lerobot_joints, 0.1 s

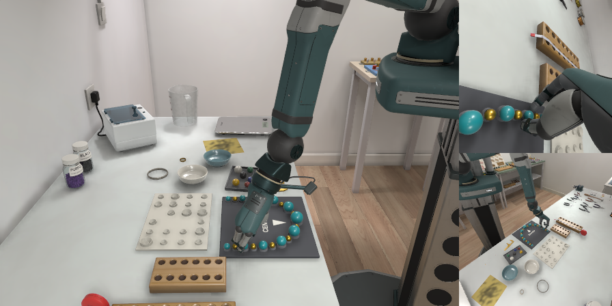R joints -53 65 104 -21 -30, 377 422 27, 24 -18 -95, 22 97 -13, 8, tips 15 31 125, 16 64 125, 7 45 66. Torso joints 769. Camera 172 1036 570, 33 -83 -44, -93 -36 -1
{"j1.pos": -53.5, "j2.pos": 64.7, "j3.pos": 103.5, "j4.pos": -21.2, "j5.pos": -29.9, "grip.pos": 9, "thumb_x.pos": 15.0, "thumb_y.pos": 31.1, "thumb_z.pos": 124.5, "index_x.pos": 15.6, "index_y.pos": 64.3, "index_z.pos": 125.4, "middle_x.pos": 6.9, "middle_y.pos": 44.6, "middle_z.pos": 66.4, "t1.pos": 769.4}

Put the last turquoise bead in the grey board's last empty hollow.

{"j1.pos": -53.5, "j2.pos": 64.7, "j3.pos": 103.5, "j4.pos": -21.2, "j5.pos": -29.9, "grip.pos": 11, "thumb_x.pos": 15.2, "thumb_y.pos": 29.5, "thumb_z.pos": 124.5, "index_x.pos": 15.7, "index_y.pos": 64.5, "index_z.pos": 125.4, "middle_x.pos": 6.9, "middle_y.pos": 44.6, "middle_z.pos": 68.4, "t1.pos": 769.4}
